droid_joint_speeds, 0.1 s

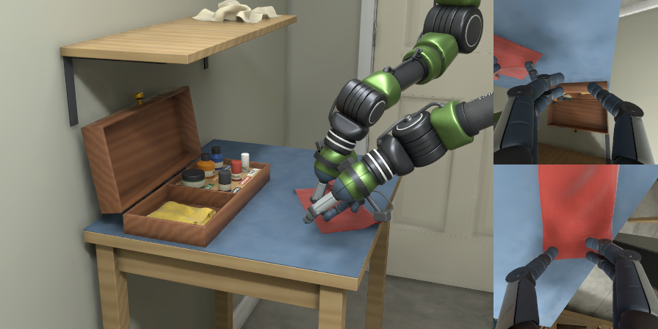R joints -62 -1 79 -20 -59 -153, 279 72 43, -10 -29 -95, -76 -59 26, 41, tips 0 -36 148, 12 22 147, -12 22 147. L joints -11 -42 101 -76 -30 -28, 299 211 86, 63 -29 -72, 43 91 0, 35, tips 0 27 145, 12 -25 147, -12 -25 147. Torso joints 839. Base. Camera 92 1270 559, 30 -90 -33, -95 -31 0

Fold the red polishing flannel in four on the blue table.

[-0.40, -0.23, 0.19, -0.44, -0.16, 0.39, 0.76, 0.000, 0.011, 0.000, 0.000, 0.000, 0.000, 0.000, 0.000, 0.000, 0.04, 0.01, 0.00, 0.00, 0.03, -0.02, 0.72, 0.000, 0.000, 0.000, 0.000, 0.000, 0.000, 0.000, 0.000, 0.000, 0.000, 0.000, 0.000, 0.00]
